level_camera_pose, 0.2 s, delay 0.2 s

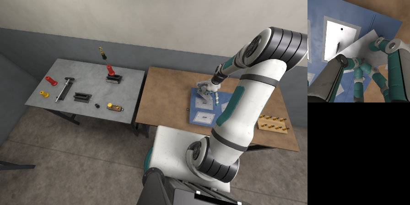R 409 811 482, 0 100 1, 74 0 67, 1, tips 0 -5 144, 43 -14 146, 6 8 142, -6 8 142, -113 -36 129. Base. Camera 922, 0 90 44, 100 0 0
R602703370500600501574500567001t500500500i500500500m500500500r500500500l500500500 B500500500

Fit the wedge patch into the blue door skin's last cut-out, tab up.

R619703350500600500550500587000t500508494i501500501m495495496r504495496l499500500
